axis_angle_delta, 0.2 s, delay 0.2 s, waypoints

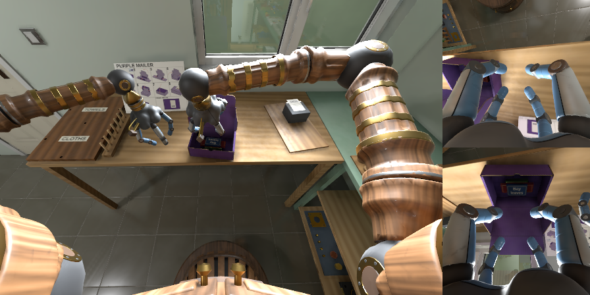R 630 50 1080, 49 -6 -87, 70 63 35, 87, tips 0 -53 179, 53 0 179, 0 53 179, -54 0 178. L 625 283 975, -2 -21 -98, -62 77 -15, 62, tips 0 41 179, 41 0 179, 0 -41 179, -41 0 179. Base. Head 0 52. Camera 113 2 1557, 61 0 -79, 0 -100 0

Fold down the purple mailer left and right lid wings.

right position: 4.5 -0.5 3.5; gripper: 6.4; thumb: 0.0 1.0 0.0; index: -1.2 0.0 0.0; middle: 0.0 -1.2 0.0; ring: 1.2 0.0 0.0
left position: 0.0 0.1 0.0; rotation: 0.43 -0.58 0.69 0.3; thumb: 0.0 0.0 0.0; index: 0.1 0.0 0.0; middle: 0.0 0.0 0.0; ring: 0.0 0.0 0.0
base: 0.0 0.0 0.0
head: -0.1 0.0
